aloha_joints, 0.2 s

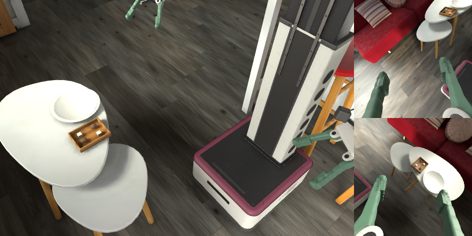R joints -39 49 77 -42 38 -118, 238 -453 805, 68 32 -66, 48 -87 8, 100. L joints -35 31 99 -90 35 -83, 283 270 805, 65 -43 -63, -58 -81 -5, 100. Torso joints 788. Camera 758 378 1392, -42 -51 -75, -78 63 1
[-0.603, 0.549, 1.726, -1.570, 0.618, -1.448, 1.00, -0.685, 0.856, 1.346, -0.733, 0.669, -2.068, 1.00, 0.788]

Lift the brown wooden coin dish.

[-0.610, 0.565, 1.749, -1.579, 0.614, -1.417, 1.00, -0.701, 0.872, 1.372, -0.721, 0.656, -2.060, 1.00, 0.772]
